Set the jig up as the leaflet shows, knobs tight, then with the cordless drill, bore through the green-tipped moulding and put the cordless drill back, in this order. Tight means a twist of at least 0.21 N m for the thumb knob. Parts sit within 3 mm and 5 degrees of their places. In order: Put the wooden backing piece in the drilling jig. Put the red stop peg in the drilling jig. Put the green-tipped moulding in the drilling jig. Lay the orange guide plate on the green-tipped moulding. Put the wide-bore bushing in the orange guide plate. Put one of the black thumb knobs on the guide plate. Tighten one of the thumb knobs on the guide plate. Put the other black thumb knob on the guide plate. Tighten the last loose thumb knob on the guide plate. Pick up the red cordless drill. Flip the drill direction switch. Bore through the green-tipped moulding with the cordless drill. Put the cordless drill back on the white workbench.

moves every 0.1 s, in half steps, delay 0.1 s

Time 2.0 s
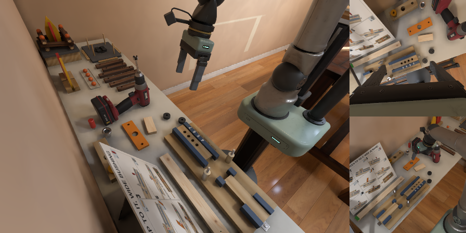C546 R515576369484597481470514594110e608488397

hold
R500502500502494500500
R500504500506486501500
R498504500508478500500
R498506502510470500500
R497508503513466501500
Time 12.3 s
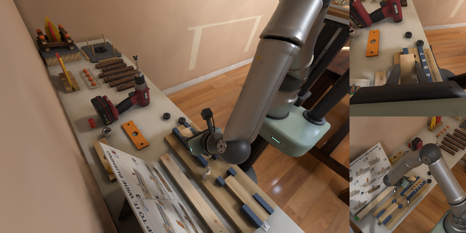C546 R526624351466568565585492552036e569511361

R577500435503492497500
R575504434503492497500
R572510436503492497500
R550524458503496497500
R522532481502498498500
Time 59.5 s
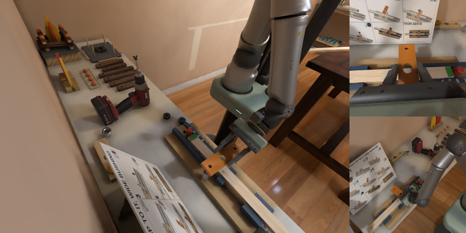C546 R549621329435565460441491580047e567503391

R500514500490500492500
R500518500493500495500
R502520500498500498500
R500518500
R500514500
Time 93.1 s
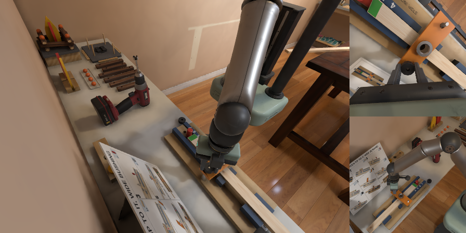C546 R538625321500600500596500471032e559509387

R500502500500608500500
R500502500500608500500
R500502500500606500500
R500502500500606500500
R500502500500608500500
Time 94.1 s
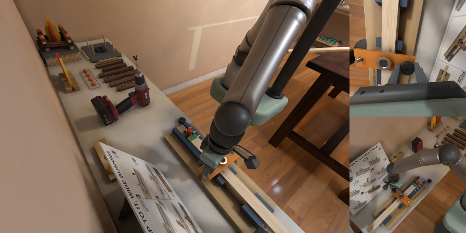C546 R538625321500600500428500431032e576509380

R500502500500606500500
R500502500500606500500
R500502500500606500500
R500502500500598500500
R500502500500560500500
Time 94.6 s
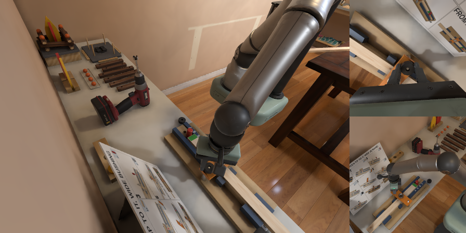C546 R538625321500600500404500527032e585512375

R500502500500520500500
hold
hold
R500502500500500500510
R500502500500500500509
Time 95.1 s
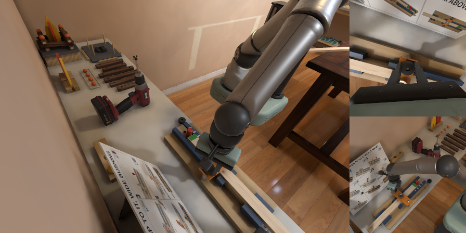C546 R538625321500600500415500552032e588513374

hold
hold
R500500500500474500500
R500500500500432500500
R500498500500404500500
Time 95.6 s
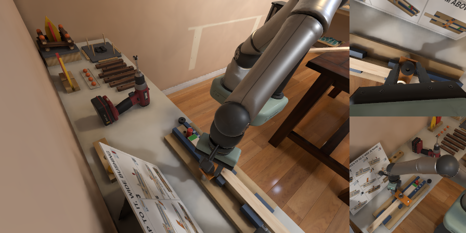C546 R538626321500600500411500545041e587513374

R500498500500394500500
R500500500500392500500
R500500500500392500500
R500500500500394500500
R500500500500394500500
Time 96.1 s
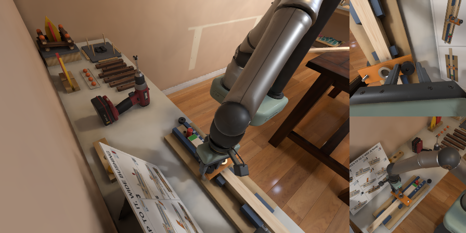C546 R538626321500600500414499449041e578510379

R500500500500394500500
R500500500500394500500
R500500500500392500500
R500500500502392500500
R500500500502394500500
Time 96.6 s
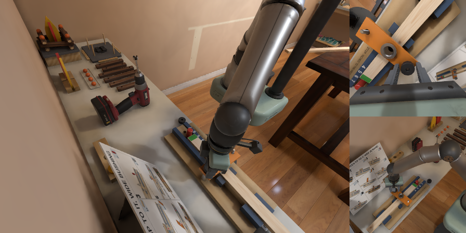C546 R538626321500600499500499400041e570508383

R500500500500394500500
R500500500500392500500
R500500500500392500500
R500500500500394500500
R500500502500394500500
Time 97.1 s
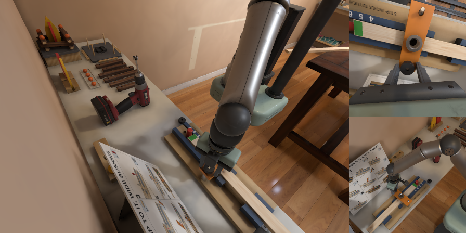C546 R538625321500600500587500450041e561509386

R500502500500394500500
R500502500500394500500
R500500500500392500500
R500498500500392500500
R500500500500394500500
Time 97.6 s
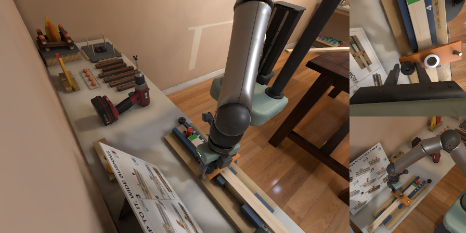C546 R538626321500600500587500550041e552510390

R500502500500394500500
R500500500500394500500
R500500500500394500500
R500500500500394500500
R500500500500394500500
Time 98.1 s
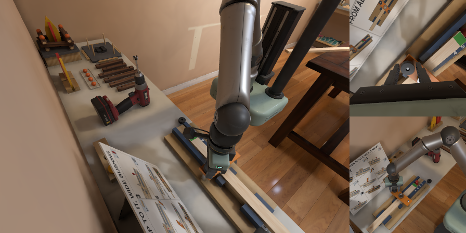C546 R538626321500600500502500600041e543513394

R500500500500418500500
R500500500500462500500
hold
hold
R500500500500502500482
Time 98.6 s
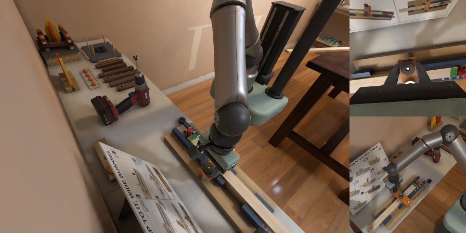C546 R538625321500600500446500584041e537516396

hold
R500500500
hold
R500500500500524500500
R500500500500568500500
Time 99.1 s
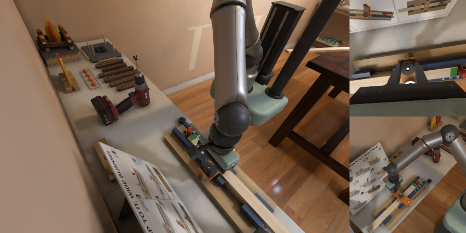C546 R538625321500600500449500586032e538516396

R500500500500598500500
R500500500500606500500
R500500500500606500500
R500500500500606500500
R500500500500606500500
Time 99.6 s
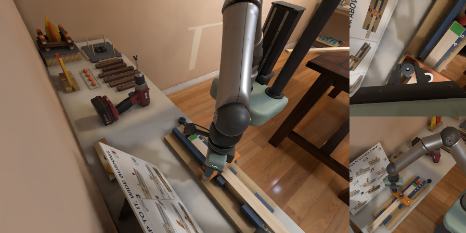C546 R538626321500600500539500592032e546512393

R500500500500608500500
R500500500500608500500
R500500500500606500500
R500500500502606500500
R500500500502608500500
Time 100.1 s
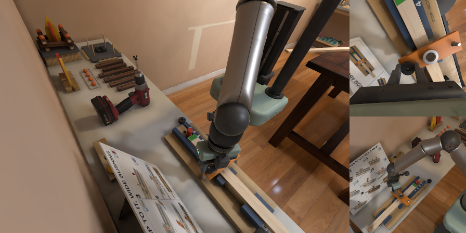C546 R538626321500600499599500512032e555509389

R500500500500608500500
R500500500500606500500
R500500500500606500500
R500500500500608500500
R500500500500608500500
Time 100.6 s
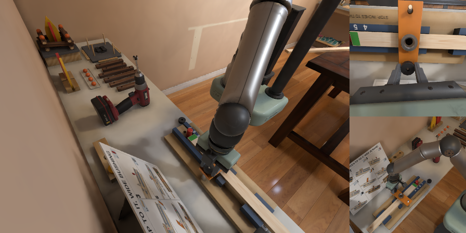C546 R538626321500600500561500420032e564508385

R500500500500606500500
R500500500500606500500
R500500500500608500500
R500500500500608500500
R500500500500606500500
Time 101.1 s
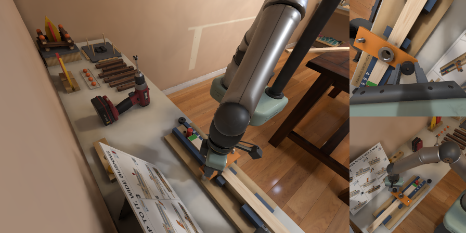C546 R538626321500600500461500408032e572509381

R500500500500606500500
R500500500500608500500
R500500500500608500500
R500500500500606500500
R500500500500606500500
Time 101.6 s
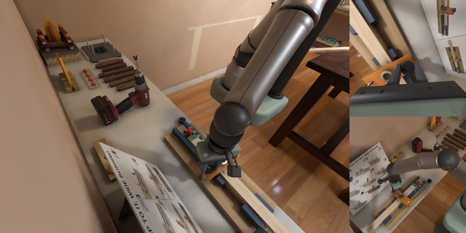C546 R538626321500600500401500487032e581511377

R500500500502606500500
R500500500502580500500
R500500500500536500500
hold
hold
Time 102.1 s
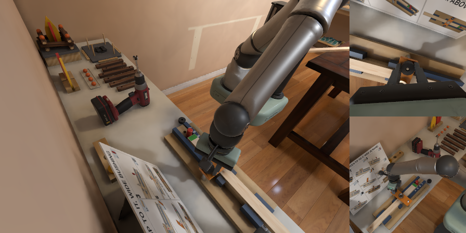C546 R538626321500600500414500552032e588513374

R500500500500500500510
R500500500500500500509
hold
hold
R500500500500496500500
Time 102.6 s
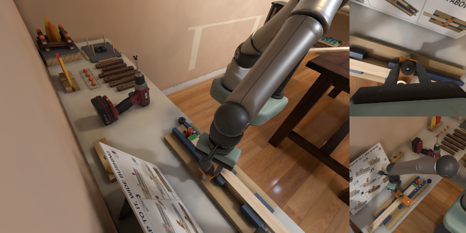C546 R538626321500600500415500552041e588513374

R500500500500474500500
R500500500500448500500
R500500500500420500500
R500500500500400500500
R500500500500394500500
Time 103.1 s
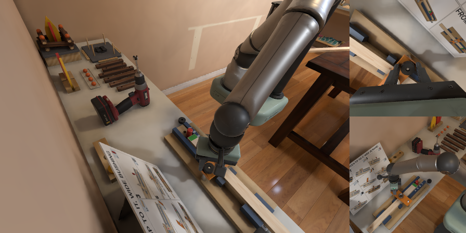C546 R538626321500600500400500505041e585512376

R500500500500394500500
R500500500500394500500
R500500500500394500500
R500500500500394500500
R500500500500392500500
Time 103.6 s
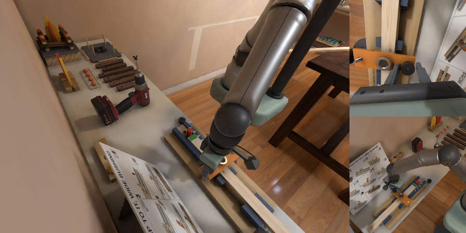C546 R538626321499600500444500417041e576509380

R500500500500392498500
R500500500500394498500
R500500500500394500500
R500500500500394500500
R500500500500392500500
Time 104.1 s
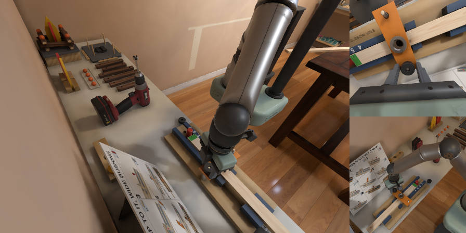C546 R538626321500600500544500410041e567508384

R500500500500394500500
R500500500500394500500
R500500500500392500500
R500500500500394500500
R500500500500394500500
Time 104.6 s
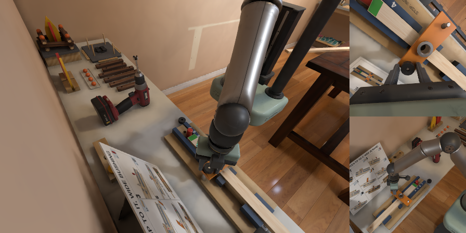C546 R538626321500600500600500493041e558509388

R500500500500394500500
R500500500500394500500
R500500500500392500500
R500502500500392500500
R500500500500394500500
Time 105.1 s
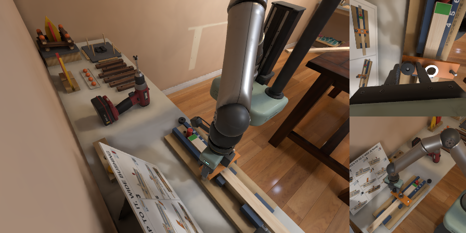C546 R538626321500600500556500583041e549511391

R500500500500394500500
R500500500500394500500
R500500500500392500500
R500502500500392500500
R500502500500396500500
